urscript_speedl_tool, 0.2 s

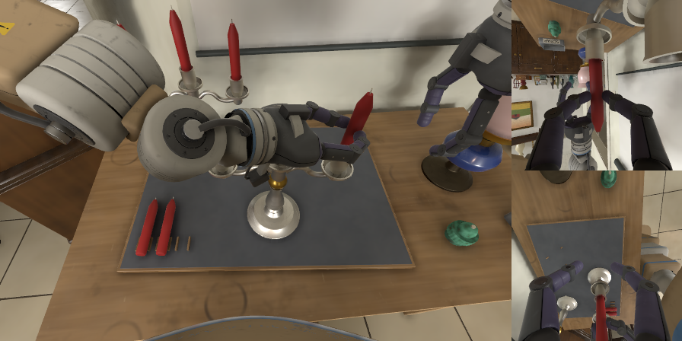R 257 248 249, 0 100 0, -10 0 -99, 41, tips 0 -29 146, 0 29 147. L 131 236 243, 84 34 42, -45 0 90, 14, tips 0 15 146, 0 -15 146. Base. Head -1 54. Camera 529, 0 81 59, 100 0 0

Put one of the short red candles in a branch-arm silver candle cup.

speedl(in_tool([0.000, 0.000, 0.000, 0.00, 0.00, 0.00]), a=5) # right
rq_move(171) # right
set_thumb([0.000, 0.000, 0.000]) # right
set_index([0.000, 0.000, 0.000]) # right
speedl(in_tool([0.029, 0.001, 0.011, 0.00, 0.00, 0.00]), a=5) # left
rq_move(255) # left
set_thumb([0.000, 0.000, 0.000]) # left
set_index([0.000, 0.000, 0.000]) # left
set_base([0.000, 0.000, 0.00])
set_head([0.00, 0.00])
